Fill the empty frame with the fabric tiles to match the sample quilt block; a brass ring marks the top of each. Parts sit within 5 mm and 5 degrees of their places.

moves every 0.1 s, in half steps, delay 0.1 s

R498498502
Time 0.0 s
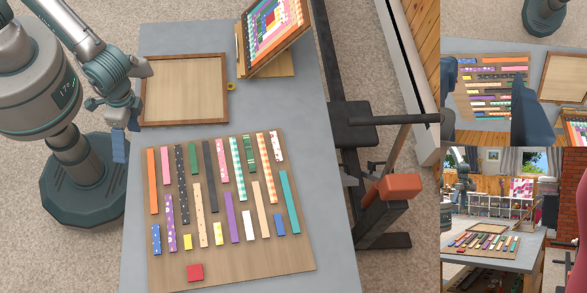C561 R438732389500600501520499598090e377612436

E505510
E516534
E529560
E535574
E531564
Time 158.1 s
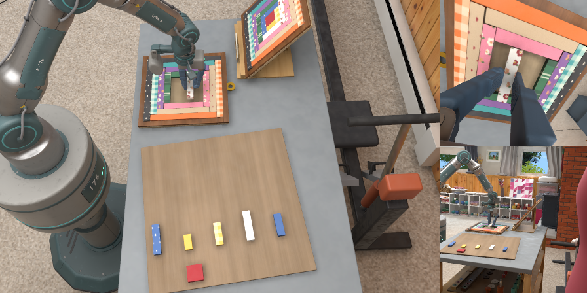C561 R466783463494600500400494499020e418645430

R500498500
R506506500506500494500
R512512502512500490500
R508514500510500494500
R502510498504500498500
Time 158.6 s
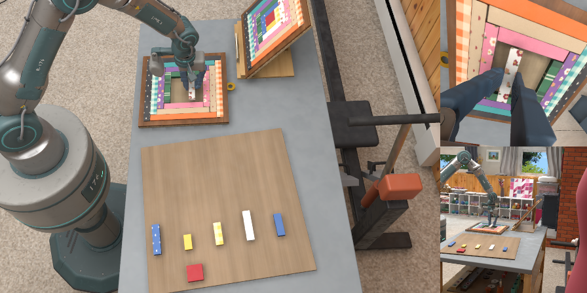C561 R468784464497600504400497499020e419645430

R498506498
R498504496496500498500
R498508496492500498500
R498514498490500500510
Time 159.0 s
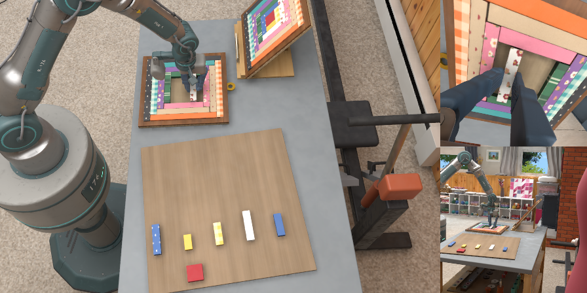C561 R469787463498600505400498499020e420646430

R498510500492500500505
hold
hold
R498496498
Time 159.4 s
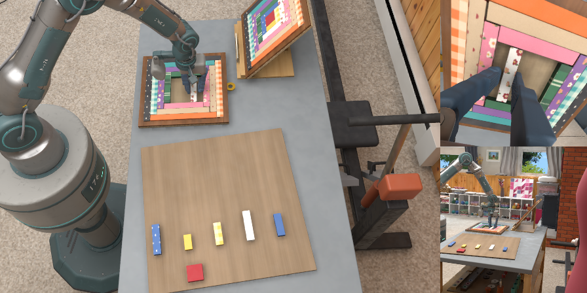C561 R469789463498600499400498499025e421648432

R496492500502500492500
R498486500502500486500
R508488498500500490500
R522494498
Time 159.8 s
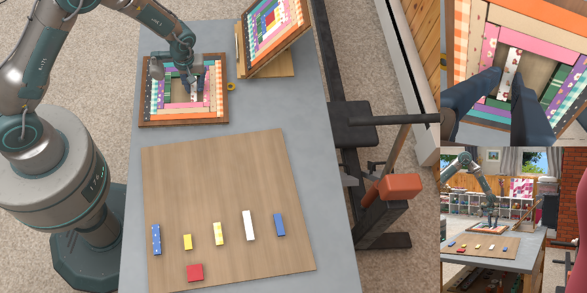C561 R469788463504600500400504499025e419646432

R526498498
R520498498
R510498498
R506496500500500498500
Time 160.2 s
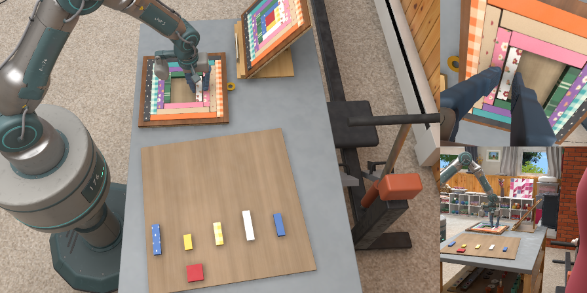C561 R474788463505600500400505499025e421647432

hold
hold
R494496498
R492492498
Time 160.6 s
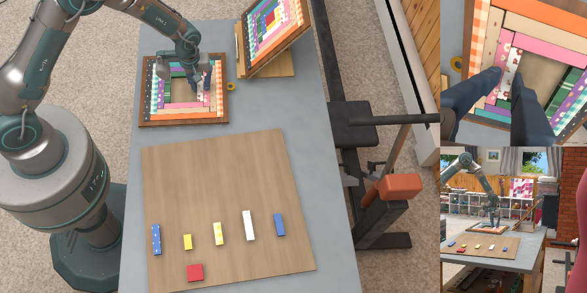C561 R474787463505600500400505499025e421648432

R492476498
R496458492500500500503
R505444470
R513440444500498502500
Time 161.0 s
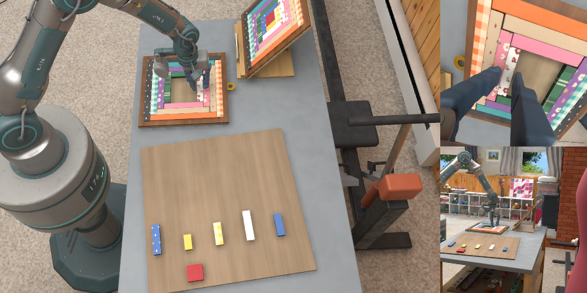C561 R474783463505600500400505499025e418645430

R519450422500498504500
R524466407
R527480399500498502500
R527486397498498502500
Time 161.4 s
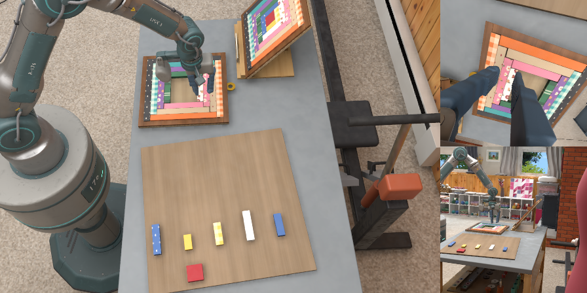C561 R478773448503600500400503498028e416639420

R525492397498498504500
R526496399498498504500
R528498397498498502500
R527498397498498502500
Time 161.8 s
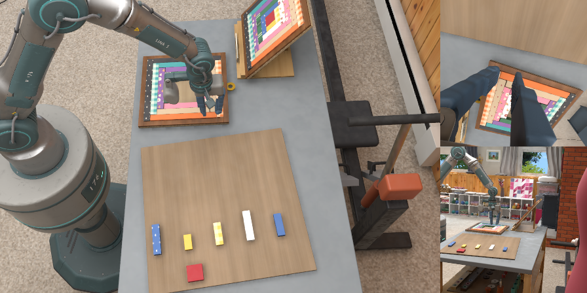C561 R484772426501600501400501496028e419638409

R525498397498498502500
R526498397498498502500
R528498395498496502500
R527498395
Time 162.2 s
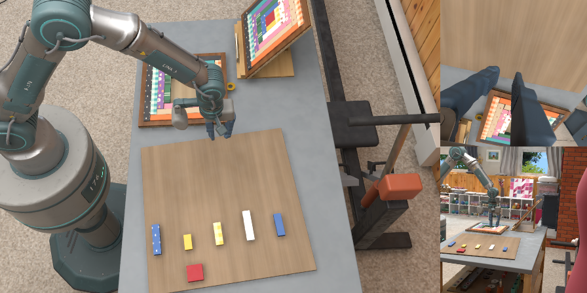C561 R490772404499600501400499494028e423640398

R527498398498498502500
R526496398498498504500
R528496398
R527498398498498502500
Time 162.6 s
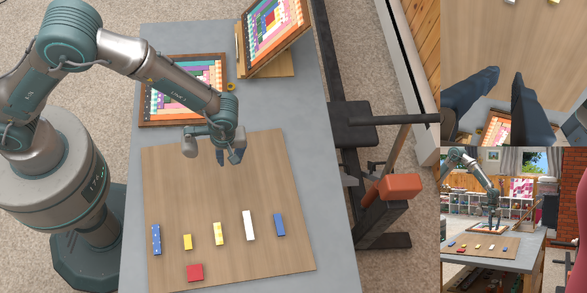C561 R496771382497600501400497492028e427643388

R527498398498498502500
R528498398498498502500
R526498402498498502500
R523498408498498502500
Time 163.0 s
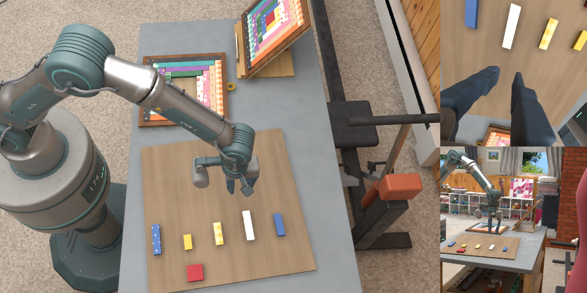C561 R503771360495600500401495491028e432649377

R520500422498498502500
R517504437
R510510463
R504514482
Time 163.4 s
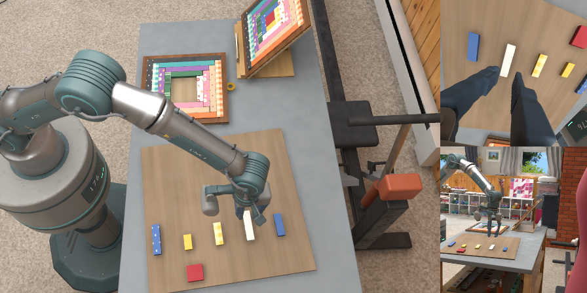C561 R508772343493600500401493489028e436656368

R500510496
hold
hold
hold
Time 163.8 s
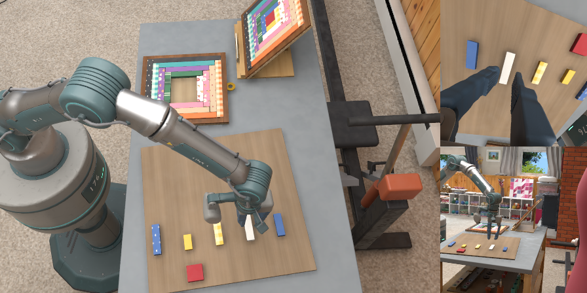C561 R508775340493600500401493489028e437658367

hold
R498496504
hold
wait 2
R500516504
